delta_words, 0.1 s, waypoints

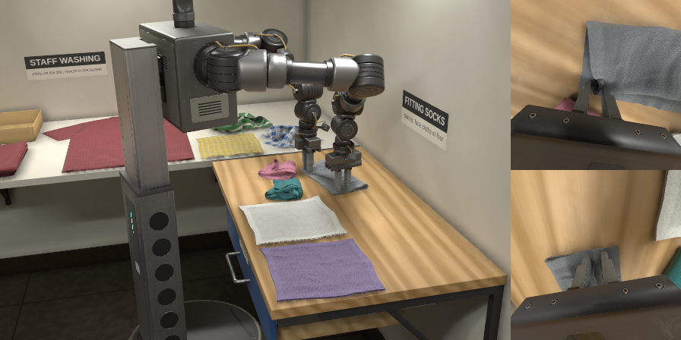R 261 790 1817, 0 100 1, -92 0 -40, 20. L 161 788 1998, 0 100 0, 40 0 -92, 20. Base. Camera 1608, -1 37 93, 100 3 0

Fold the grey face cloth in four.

R left 4 down 2 near 2 tipaway 0 open 14 L left 2 down 2 away 6 tipaway 0 open 14 B500500500
